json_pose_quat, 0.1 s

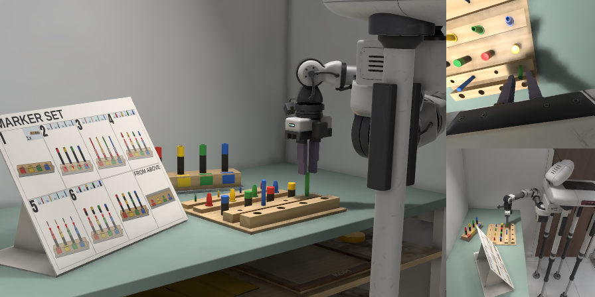R 545 -119 94, -1 1 -100, -1 -100 -1, 24. Base. Camera -597 1136 429, 74 -65 -17, -66 -76 1
{"arm": {"position": [0.545, -0.119, 0.094], "rotation": [0.004, -1.000, 0.003, 0.003], "gripper": 0.024}, "base": [0.000, 0.000, 0.000]}

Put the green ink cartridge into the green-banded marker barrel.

{"arm": {"position": [0.546, -0.118, 0.092], "gripper": 0.008}}
